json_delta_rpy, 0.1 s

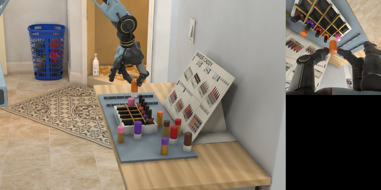R 685 -52 181, 26 23 -94, -56 83 5, 23, tips 0 -24 175, 30 100 175, 0 22 177, -30 100 175. Camera 105 -1649 738, 34 88 -34, 94 -35 4

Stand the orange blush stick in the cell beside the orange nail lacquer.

{"arm": {"position": {"x": -1.6, "y": -2.3, "z": -9.8}, "rotation": {"roll": -0.2, "pitch": 0.1, "yaw": 0.2}, "grip": 0.05}}
